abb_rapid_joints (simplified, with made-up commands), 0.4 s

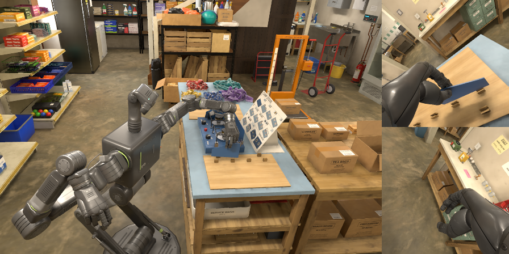R joints 125 110 -56 129 -81 115 -145, 202 -463 244, 0 0 -100, 94 -34 0, 26, tips 15 26 125, 24 67 125, 6 68 125, -10 40 66, -21 39 60. L joints 127 86 -109 106 124 -69 -44, 407 352 129, 5 -9 -99, -48 87 -11, 0, tips 15 -39 125, 24 -52 126, 7 -54 125, -10 -40 60, -21 -40 55. Torso joints 235. Base. Camera 705 -914 962, -34 80 -49, 91 41 3
T_ROB_R: MoveAbsJ [125.2,109.9,-56.4,129.0,-81.5,114.7,-145.2], v10, fine, tool0;
T_ROB_R: g_MoveTo 26.2;
T_ROB_R: Set_thumb [14.8,26.3,124.5];
T_ROB_R: Set_index [23.9,67.4,125.1];
T_ROB_R: Set_middle [6.4,67.5,125.1];
T_ROB_R: Set_ring [-9.8,40.1,65.9];
T_ROB_R: Set_little [-21.2,38.9,59.6];
T_ROB_L: MoveAbsJ [127.4,86.1,-109.2,105.5,124.5,-69.3,-44.0], v10, fine, tool0;
T_ROB_L: g_MoveTo 0.0;
T_ROB_L: Set_thumb [15.0,-38.7,124.7];
T_ROB_L: Set_index [24.0,-52.0,126.0];
T_ROB_L: Set_middle [6.6,-54.2,125.3];
T_ROB_L: Set_ring [-9.9,-40.5,60.3];
T_ROB_L: Set_little [-21.3,-40.1,54.6];
Set_torso [235.4];
Set_base [0.0,0.0,0.0];

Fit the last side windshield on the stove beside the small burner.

T_ROB_R: MoveAbsJ [125.3,109.7,-56.1,128.8,-81.4,114.9,-145.2], v10, fine, tool0;
T_ROB_R: g_MoveTo 26.0;
T_ROB_R: Set_thumb [14.8,26.3,124.1];
T_ROB_R: Set_index [23.1,66.9,125.0];
T_ROB_R: Set_middle [6.4,67.6,124.9];
T_ROB_R: Set_little [-21.3,39.3,59.3];
T_ROB_L: MoveAbsJ [134.4,84.9,-112.8,104.3,125.8,-71.9,-42.4], v80, fine, tool0;
T_ROB_L: g_MoveTo 0.2;
T_ROB_L: Set_thumb [16.1,-45.2,122.7];
T_ROB_L: Set_index [23.5,-48.1,125.2];
T_ROB_L: Set_middle [6.2,-52.4,124.3];
T_ROB_L: Set_ring [-10.5,-41.0,60.0];
T_ROB_L: Set_little [-20.9,-39.5,55.0];
Set_torso [234.0];
Set_base [-0.1,0.1,0.0];
